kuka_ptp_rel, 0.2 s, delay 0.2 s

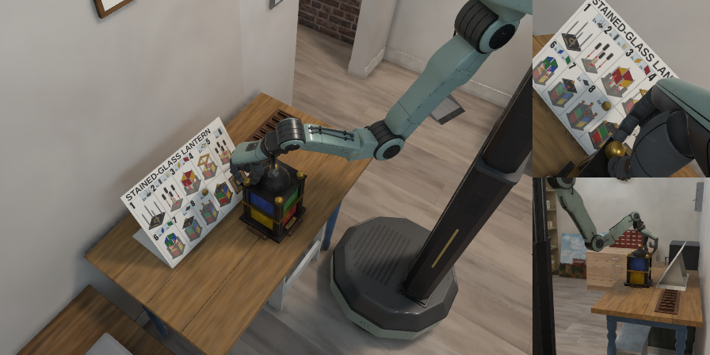R joints -55 25 96 -23 -91 34, 493 470 219, 0 0 -100, 97 24 0, 8, tips 15 37 148, 23 75 150, 8 54 83, -13 50 76. Torso joints 748. Base. Camera -16 1113 1285, 34 -51 -79, -82 -57 1

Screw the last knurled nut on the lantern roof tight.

GRIP(15.5)
SET_thumb({thumb_x -2.8, thumb_y -8.5, thumb_z 1.2})
SET_index({index_x 0.1, index_y 8.2, index_z 1.1})
